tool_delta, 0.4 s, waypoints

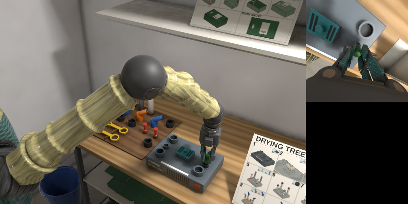R 234 869 927, 0 100 1, 95 0 -33, 19. Camera 988, 0 54 84, 100 0 0

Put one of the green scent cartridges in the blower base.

R500498501500500500491
